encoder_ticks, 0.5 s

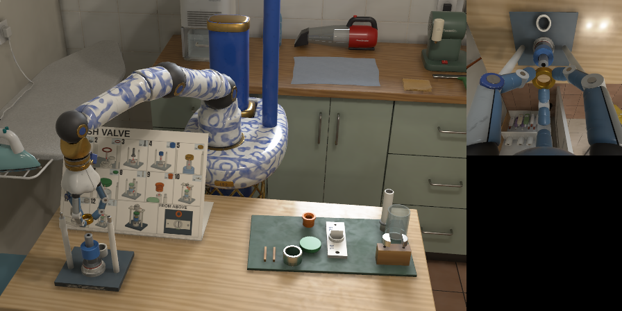R joints 14 56 -24 42 20 84 -91, 635 -243 186, 1 0 -100, 49 87 0, 27, tips 0 -22 146, 18 10 145, -18 10 146. Torso joints 577. Base. Camera 1836 308 1102, -85 -13 -51, -14 99 -1
2210,2691,1771,2527,2277,3003,1017,27,0,-22,146,18,10,145,-18,10,146,577,0,0,2048

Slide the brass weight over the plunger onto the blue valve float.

2207,2702,1778,2571,2277,2945,1011,12,0,-4,137,-1,-2,134,2,-4,133,577,0,0,2048
